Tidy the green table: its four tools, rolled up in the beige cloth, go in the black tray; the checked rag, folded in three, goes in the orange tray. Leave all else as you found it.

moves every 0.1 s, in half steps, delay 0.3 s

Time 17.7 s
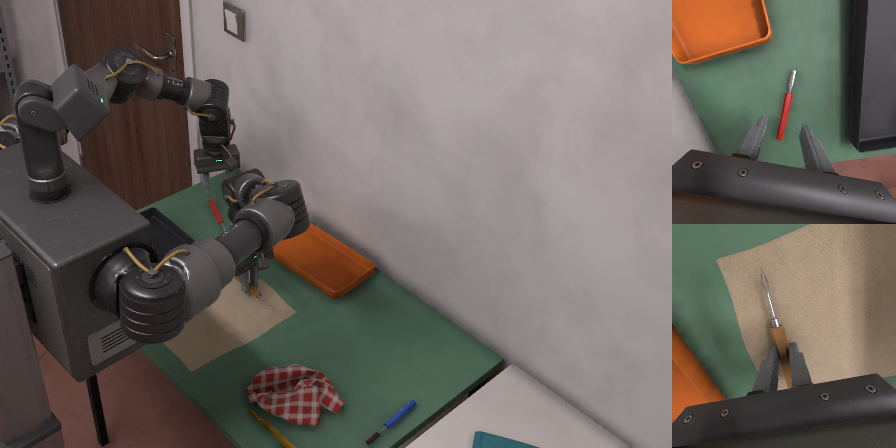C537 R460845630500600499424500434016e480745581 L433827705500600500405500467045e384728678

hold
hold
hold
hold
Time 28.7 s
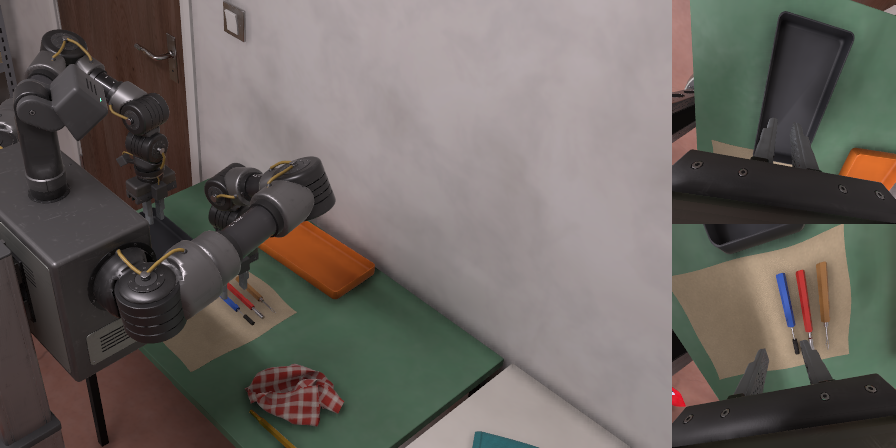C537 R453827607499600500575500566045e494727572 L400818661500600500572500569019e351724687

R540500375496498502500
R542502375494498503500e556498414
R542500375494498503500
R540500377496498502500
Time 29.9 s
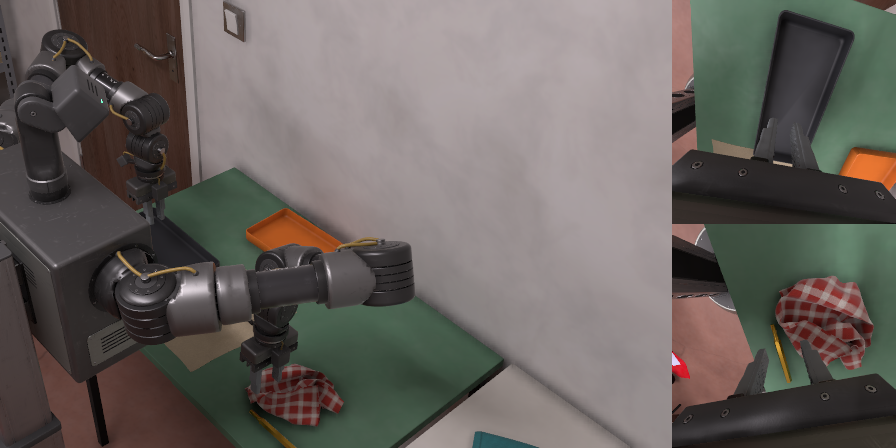C537 R476826539494600495572508569045e526728516 L400817661500600500572500569019e351724687

R508496481e490448517
Re496480504
R500500500
hold
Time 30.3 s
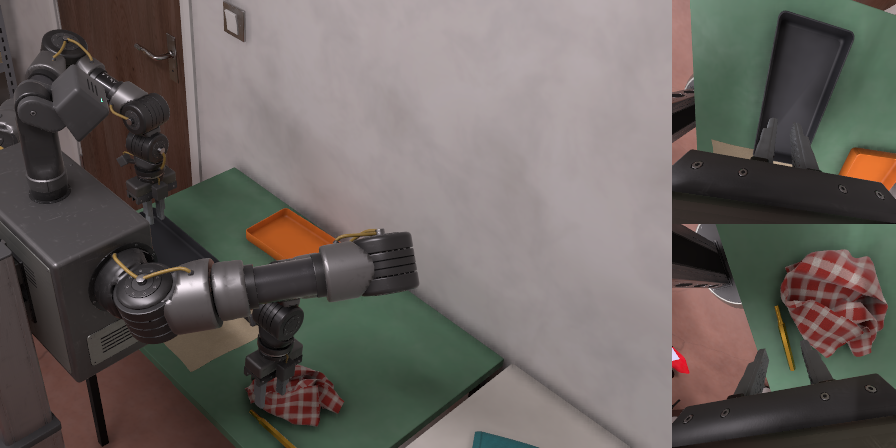C537 R479826531494600494571508570045e525716515 L400817661500600500572500569019e351724687

hold
hold
R498526496500502500488e507540491
R495552494e514580479
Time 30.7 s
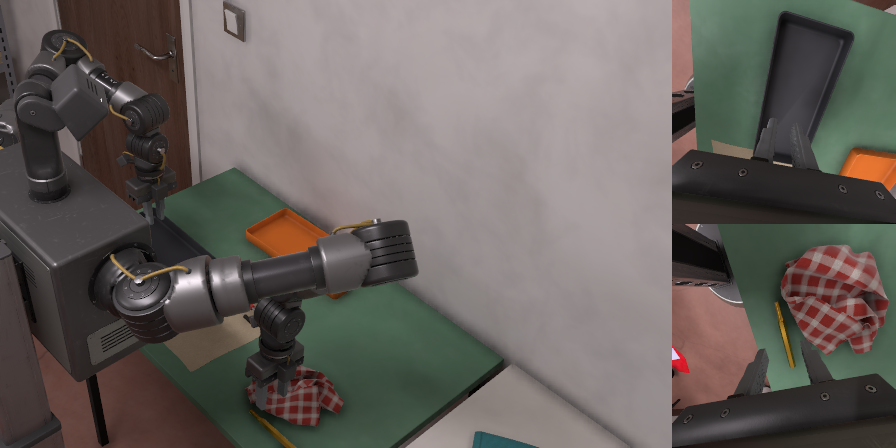C537 R479826530494600494571509570045e525716515 L400818661500600500572500569019e351724687

R495568492e514600475
R495564492e510590475
R495556494e504578476
R496550496e500570476
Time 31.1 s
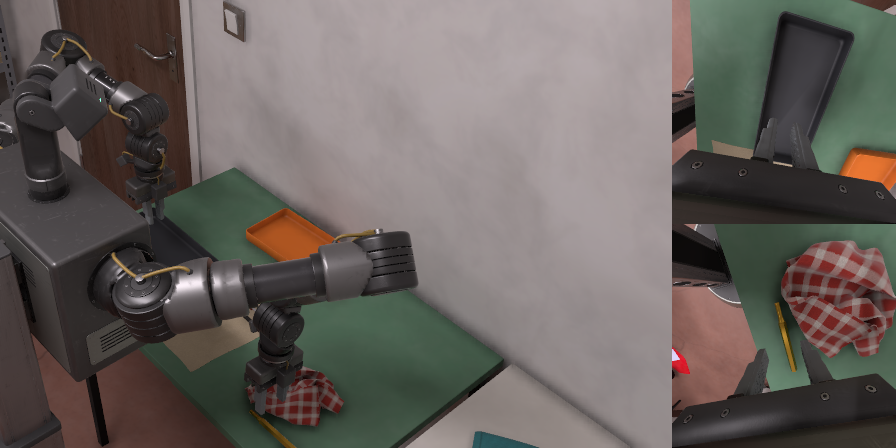C537 R478831530494600494572509569043e527723513 L400818661500600500572500569019e351724687

R496540498e498554482
R498530498500500500467e498540484
R500516500e499526486
R500508500e499518488
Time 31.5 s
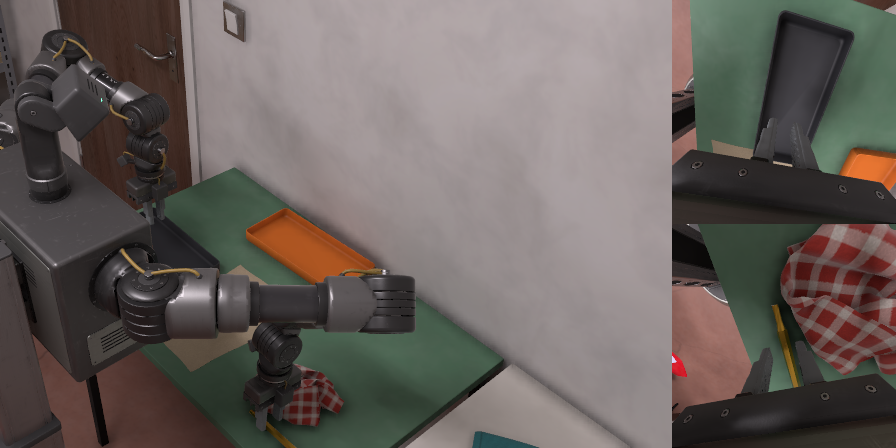C537 R478843529493600494572509569033e527739508 L400818661500600500572500569019e351724687

hold
hold
R500502500
hold
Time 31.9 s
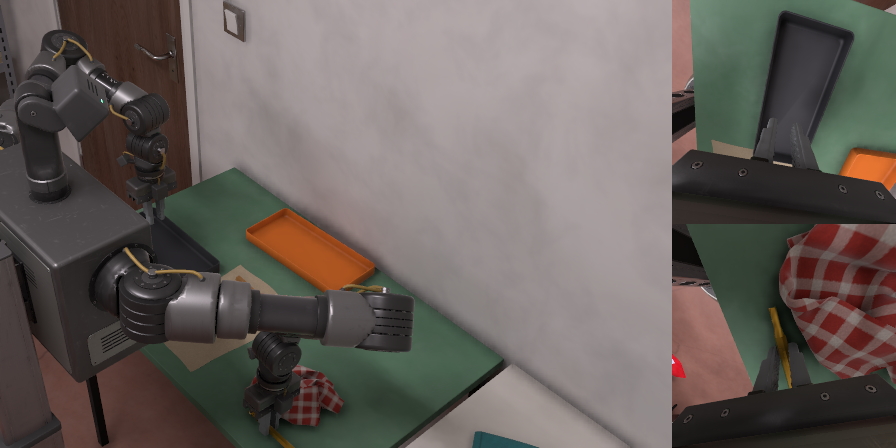C537 R478847529493600494572509569014e527746505 L400817661500600500572500569019e351724687

hold
R500480502e501494494
R502454504e503478490
R503424510e506454495
R500410518e504428520
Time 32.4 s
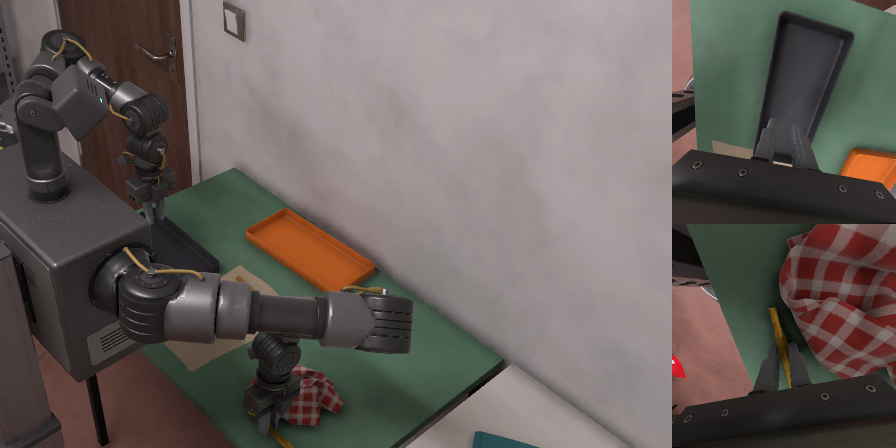C537 R477847529493600494572509569014e527746505 L400818661500600500572500569019e351724687

R486418546500500498500
R473438575
R460468602500500498500
R453490617502502498500
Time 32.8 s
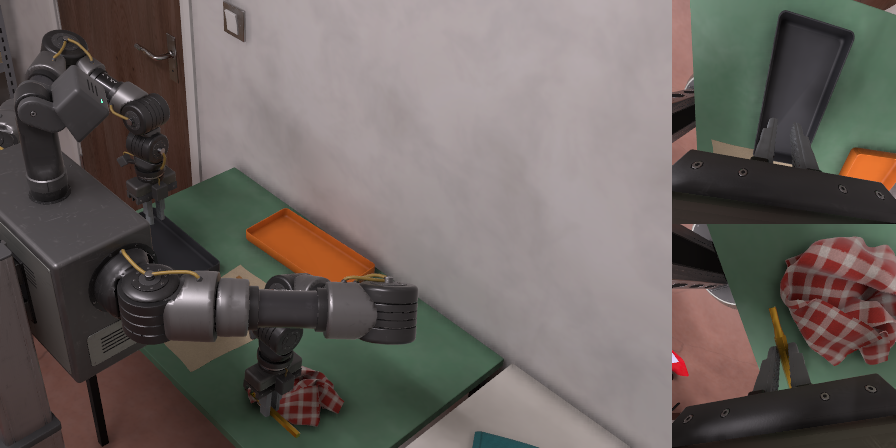C537 R477830533494600495572508569014e528734508 L400817661500600500572500569019e351724687

R448502622504502498500
R448504622504502498500e444498628
R448504622504502498500e437496619
R448502624504502498500e434498607
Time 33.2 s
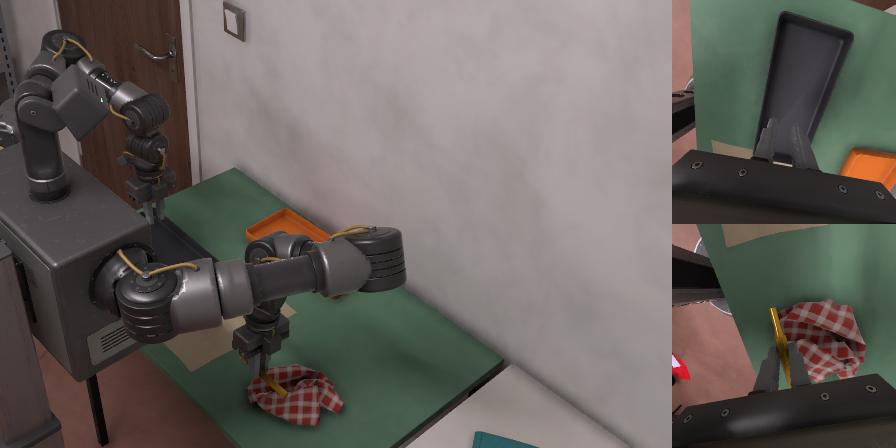C537 R470826552495600495573507568014e523730528 L400818662500600500572500569019e351724687

R450502622504502498500e431504595
R450502622504502498500e430504587
R450504622504502498500e428504582
R450504620504502498500e425506576
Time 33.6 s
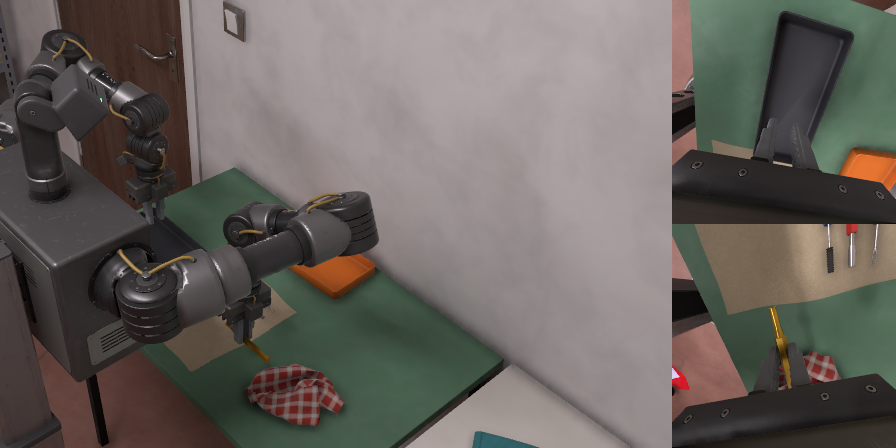C537 R460827576497600497574505568014e512730552 L400818661500600500572500569019e351724687

R450506620504502496500e419508574
R453514615504502496500e416514569
R464536586504502498500e433530549
R481554550e457540528
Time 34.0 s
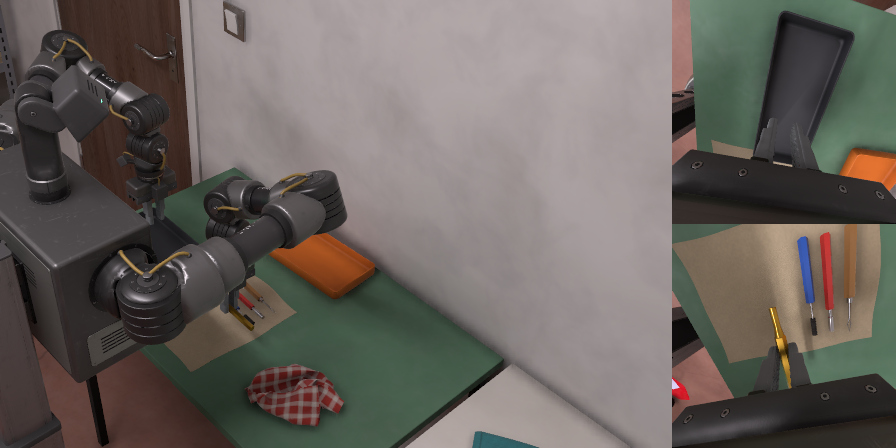C537 R449828603499600498575502566014e493731573 L400817661500600500572500569019e351723687

R492568521
R500572504
R504556500
R502536498500500500510
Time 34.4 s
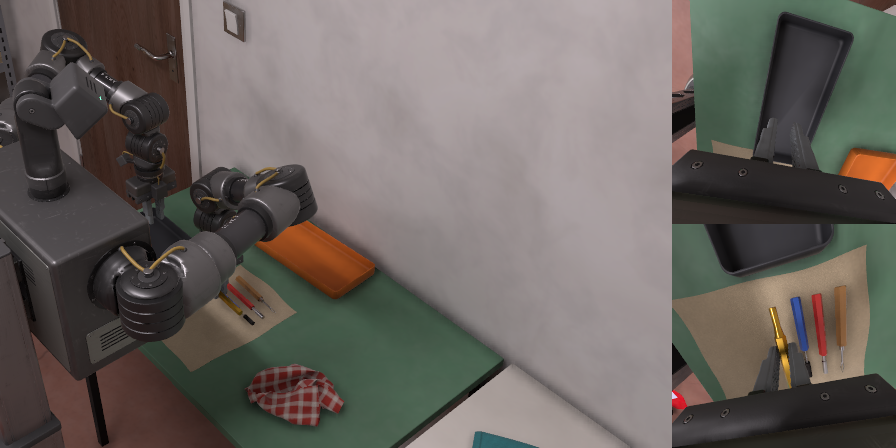C537 R443836616500600499575501566014e484736580 L400818662500600500572500569019e351723687

R500516500502500500506
R500506498
hold
hold
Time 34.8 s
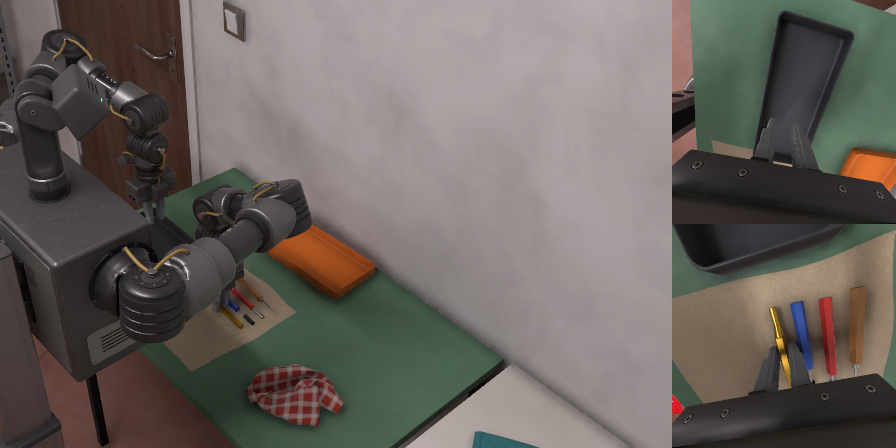C537 R443847616499600500575500566015e481745580 L400818661500600500572500569019e351724687

hold
hold
hold
hold
R504468500 L545508489500502500515
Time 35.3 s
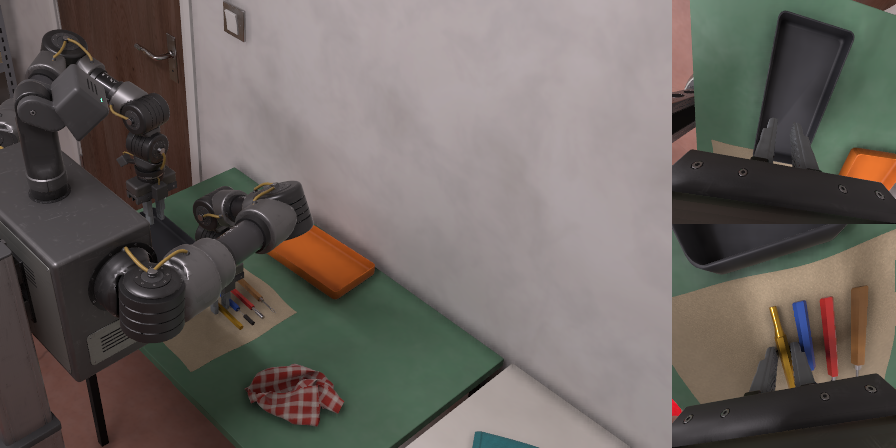C537 R443847616499600501575500566020e482745580 L400818661500600500572500569019e351724687

R512438501500500500514 L590516479
R533422505500504500500 L618522472
R549428505498512500500 L620522470500502500500
R543450506498534500500 L618522470500504500500e615512462
R526476503500558500500 L614520473
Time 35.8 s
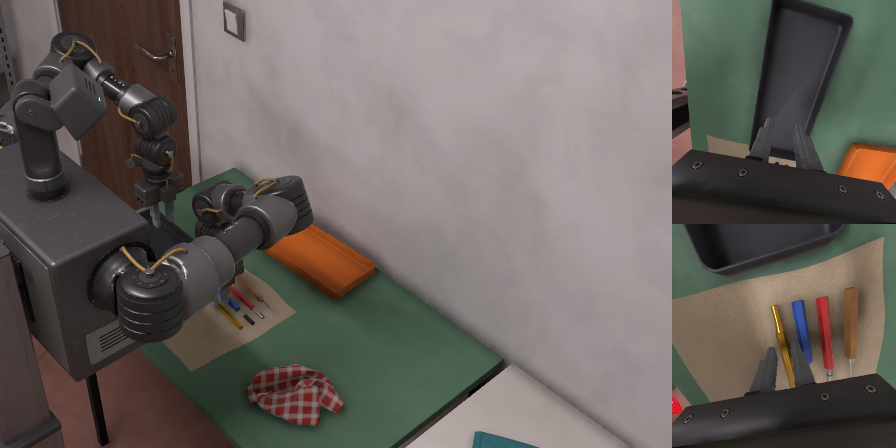C537 R444841616500600501575500566023e483741580 L408819660500600500573500568034e360725686

R520492502500572500500 L614522475
R522494504500576500500 L616522474502502498500
R522496504500576500500 L618522472500504498500
R524498502500574500500e510498495 L610520475
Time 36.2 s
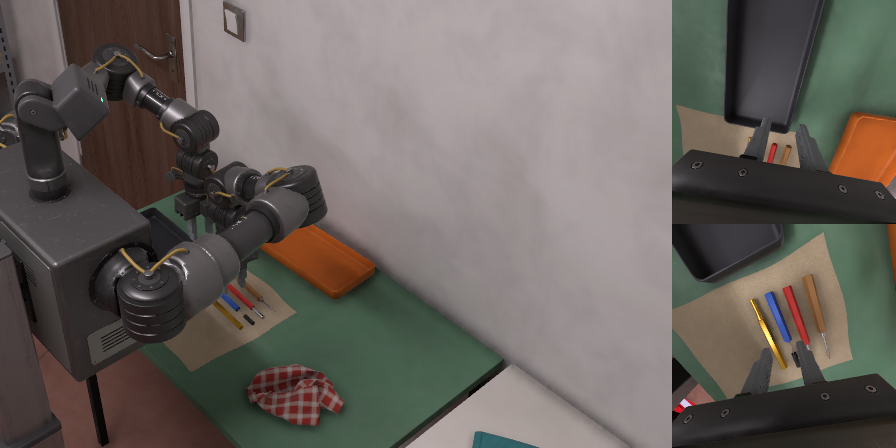C537 R452831617499600500588500548034e488734577 L431824654499600500574501567034e383728679

R524498504500574500500e508488495 L571512483
R523496506498572498500 L529504491502502500500
R524498504498572498500e506496495
R524498504498574498500e506492497
